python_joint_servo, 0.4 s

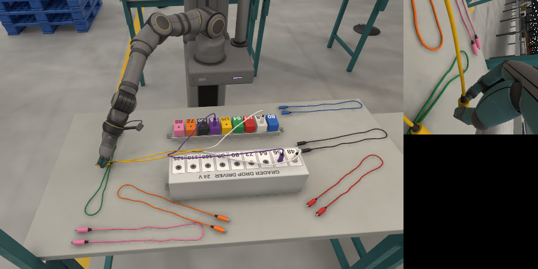R joints 58 74 47 58 91 -28 -168, 592 -400 63, -4 -47 -88, 99 -14 3, 3, tips 14 28 104, 14 49 105, 5 38 53. Torso joints 583. Base. Camera 1148 -104 748, -69 4 -72, 7 100 -1
arm.servo_j([1.009, 1.285, 0.819, 1.004, 1.588, -0.482, -2.932])
arm.gripper.move(0.003)
arm.move_thumb(0.014, 0.028, 0.104)
arm.move_index(0.014, 0.049, 0.105)
arm.move_middle(0.005, 0.038, 0.053)
torso.move(0.583)
base.move(0.000, 0.000, 0.000)

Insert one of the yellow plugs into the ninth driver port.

arm.servo_j([1.026, 1.059, 0.915, 1.146, 1.739, -0.721, -2.734])
arm.gripper.move(0.000)
arm.move_thumb(0.016, 0.039, 0.100)
arm.move_index(0.015, 0.039, 0.101)
